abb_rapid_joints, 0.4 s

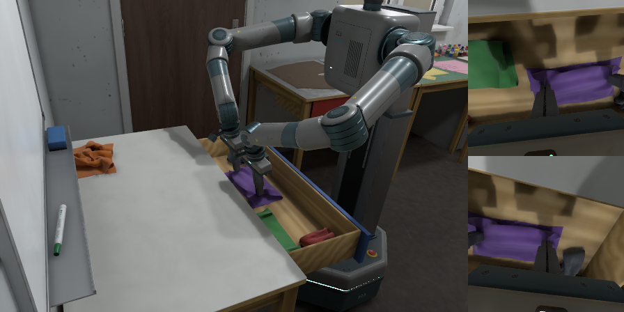R joints 82 18 -121 93 -88 64 70, 510 -93 700, -22 -6 -97, 6 -100 5, 2. L joints 72 24 -107 95 85 -68 75, 499 79 693, -22 -6 -97, 6 -100 4, 2. Torso joints 700. Base. Camera 1106 1020 1469, -40 -77 -49, -90 44 5
T_ROB_R: MoveAbsJ [81.9,18.5,-120.7,92.5,-87.7,63.7,70.0], vmax, fine, tool0;
T_ROB_R: g_MoveTo 1.6;
T_ROB_L: MoveAbsJ [72.4,24.1,-107.3,94.8,84.6,-68.1,74.7], vmax, fine, tool0;
T_ROB_L: g_MoveTo 2.1;
Set_torso [700.5];
Set_base [0.0,0.0,0.0];

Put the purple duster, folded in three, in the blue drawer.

T_ROB_R: MoveAbsJ [80.8,17.8,-119.7,88.0,-83.6,65.4,64.2], vmax, fine, tool0;
T_ROB_R: g_MoveTo 0.0;
T_ROB_L: MoveAbsJ [72.0,23.0,-106.5,90.6,88.5,-69.8,71.0], vmax, fine, tool0;
T_ROB_L: g_MoveTo 0.8;
